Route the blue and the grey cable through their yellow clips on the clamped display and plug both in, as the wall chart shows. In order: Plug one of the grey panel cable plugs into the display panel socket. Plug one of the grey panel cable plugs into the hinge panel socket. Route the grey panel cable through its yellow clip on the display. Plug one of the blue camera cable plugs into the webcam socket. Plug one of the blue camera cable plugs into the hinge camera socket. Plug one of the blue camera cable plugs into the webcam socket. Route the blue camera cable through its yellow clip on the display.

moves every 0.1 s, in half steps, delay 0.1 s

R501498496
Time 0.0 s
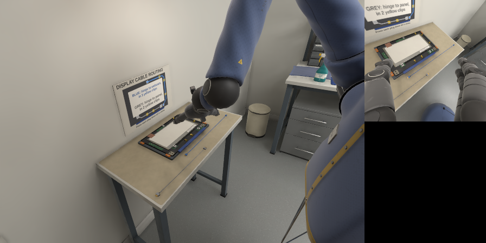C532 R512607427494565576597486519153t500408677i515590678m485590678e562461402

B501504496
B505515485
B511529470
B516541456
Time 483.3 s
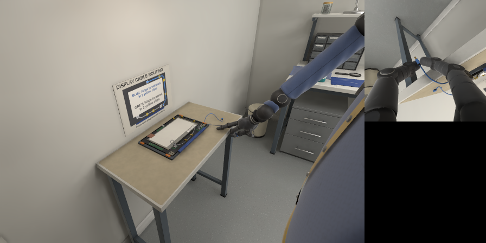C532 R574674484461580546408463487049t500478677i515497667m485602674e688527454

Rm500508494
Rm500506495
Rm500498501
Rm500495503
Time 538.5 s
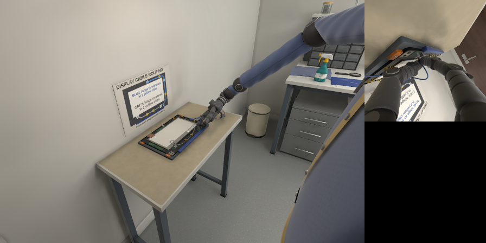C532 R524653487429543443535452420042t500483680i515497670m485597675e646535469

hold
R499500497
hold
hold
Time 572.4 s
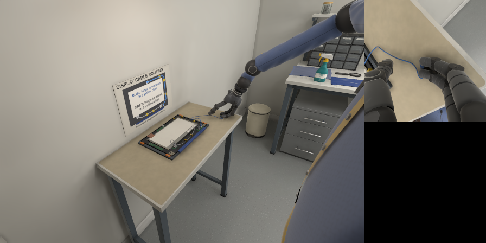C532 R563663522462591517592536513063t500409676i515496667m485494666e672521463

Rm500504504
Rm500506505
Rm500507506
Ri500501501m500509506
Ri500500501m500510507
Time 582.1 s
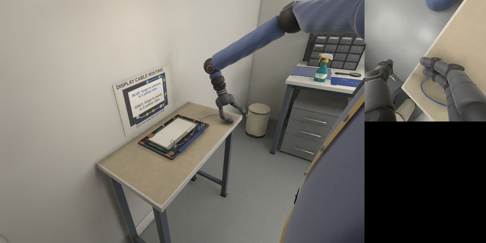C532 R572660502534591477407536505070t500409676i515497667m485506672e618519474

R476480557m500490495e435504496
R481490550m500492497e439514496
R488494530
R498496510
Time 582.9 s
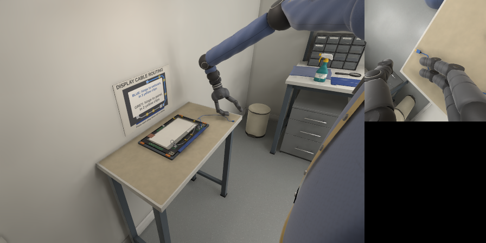C532 R568656514534591476407536505065t500409676i515496667m485496667e607517474

R499498497
hold
hold
hold
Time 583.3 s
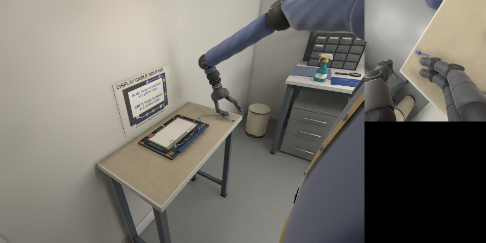C532 R567657514534591476407536505065t500409676i515496667m485496667e606517474

hold
hold
hold
R500498496500488500500
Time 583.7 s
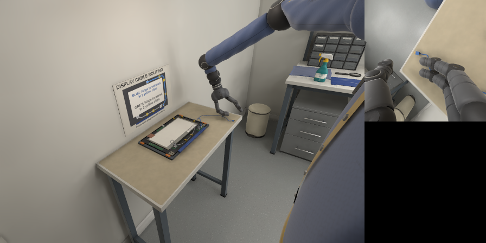C532 R568657514534591476407536505065t500409676i515496667m485496667e606517474

R500500496500476500500
R499500497500472500500
R499498497502472501500
R500498496502470501500
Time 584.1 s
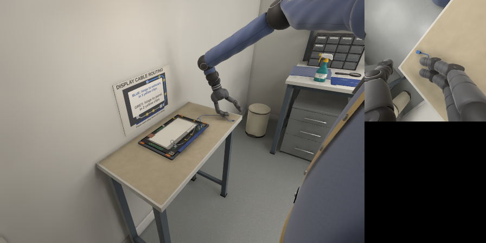C532 R567657514536591481407536492065t500409676i515496667m485496667e605516474

R500500496500470500500
R499500497501470498500
R497500497501470498500e484492498
R497498497500470500500
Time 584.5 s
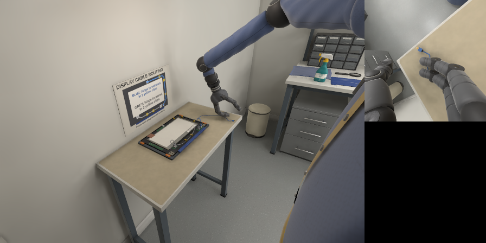C532 R567658514540591489411536472065t500409676i515496667m485496667e605514474

R500498496500472500500
R501494498502484501500
hold
hold
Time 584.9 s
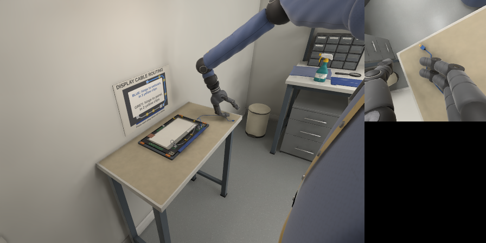C532 R567658514541591497417536457065t500409676i515496667m485496667e605511474

R499498497500500500500
hold
hold
R496502499
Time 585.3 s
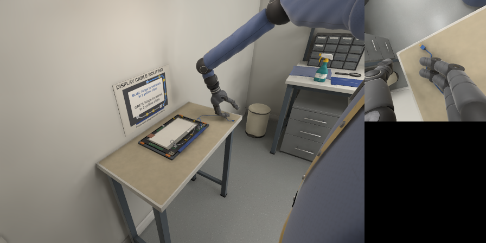C532 R567659514541591497417536457065t500409676i515496667m485496667e604511474

R494508500
R494512498
R497512497
R500512496
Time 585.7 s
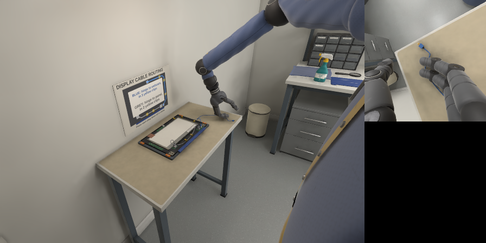C532 R566660514541591497417536457065t500409676i515496667m485496667e603513474

R501510498
R501508498
R501506498
hold
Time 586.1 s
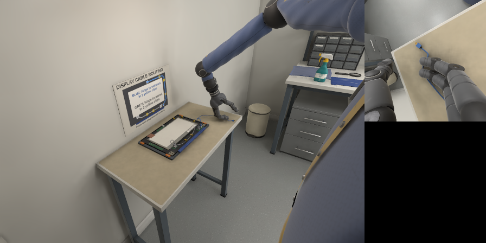C532 R566663514541591497417536457064t500409676i515496667m485495666e602515474

Rm500503502
Rm500506504
Rm500508506
Rm500511507
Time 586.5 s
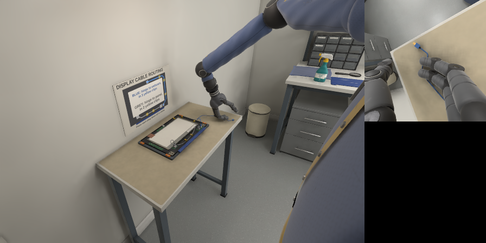C532 R566664514541591497417536457063t500409676i515496667m485494665e602515474

Rm500512508
Rm500514508
R504502495498494499500m500515508
R505502491498480499500m500516508
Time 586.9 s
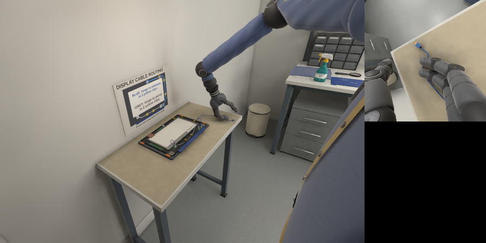C532 R566663515541591497417536457064t500409676i515496667m485495667e602515474

R510504487500470500500m500516508
R511504483500466500500m500517508
R512504481498466499500e529518503
R512504481499466497500m500517508e538530502
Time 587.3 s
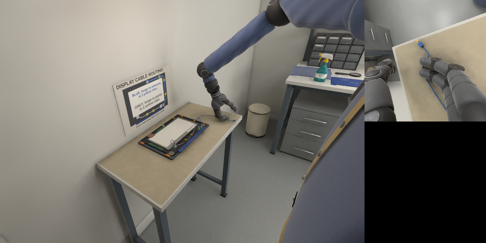C532 R567663514540591505426536443064t500409676i515496667m485496667e605512474

R515506484499464497500e540526501
R512506485498464499500m500515508
R513506484498466499500m500514508
R513506484498466499500m500512508e532512500
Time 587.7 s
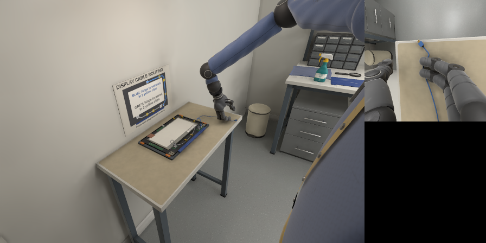C532 R568663512538591515443536426065t500409676i515496667m485497667e614514474

R515506482499464497500m500511507e543518500
R517506483499464497500m500510507e537512499
R515506484499464497500e537510499
R515504484498466499500e548516497
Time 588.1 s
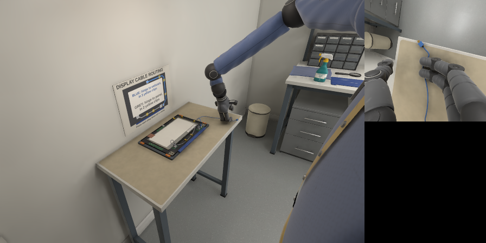C532 R570663510533591524463536414064t500409676i515496667m485495666e622515474

R515504484500466500500m500513508e549518495
R515504484501466498500m500515508e549518495
R511504487499470497500m500516508e543522495
R510504491m500519509e525516497
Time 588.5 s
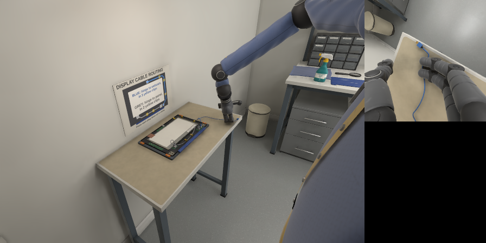C532 R572663508526591532487536408064t500409676i515496667m485495667e634517473

Rm500507504e507514498
Rm500509505
Rm500509505
Rm500510506
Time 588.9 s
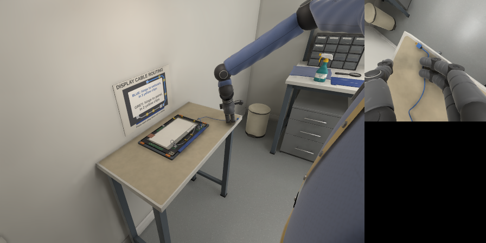C532 R573663508525591532491536407064t500409676i515496667m485495666e636518473

Rm500512507
Rm500513508
Rm500514508
R504504495
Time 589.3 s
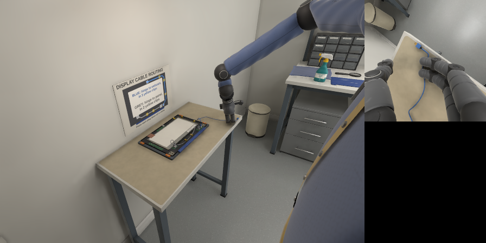C532 R573663508524591532491535407064t500409676i515496667m485495666e636518473

R511504489501498498500m500515509
R519504484501496498500
R525504480500494500500m500516509
R526504478498494499500m500516508
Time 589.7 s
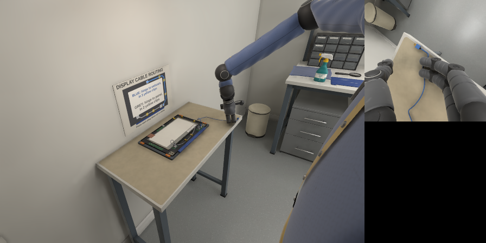C532 R574663507524591533492536407064t500409676i515496667m485495667e638518473

R526506478499494497500m500517508
R525506480
R526506478499496497500e532516495
R525506480499494497500e535524492
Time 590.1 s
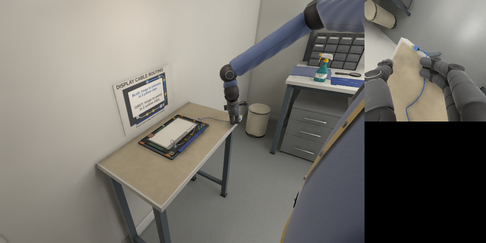C532 R578663503522591534496536407065t500409676i515496667m485496667e645518472

R520506486
Rm500515508
R507506494m500514508
Rm500513508
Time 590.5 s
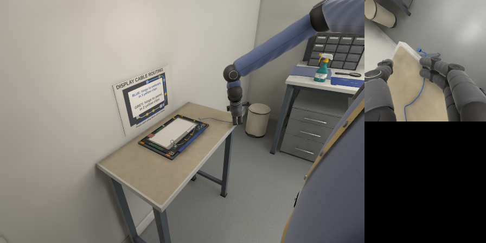C532 R581663501522591535498536407065t500409676i515496667m485497667e648520471

Rm500512508
Rm500511507
Rm500510507
hold
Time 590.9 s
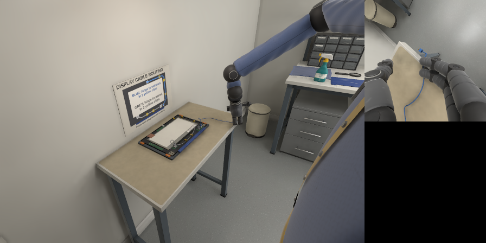C532 R581663501522591535498536407064t500409676i515496667m485496667e648520471

hold
hold
Rm500511507
Rm500512507
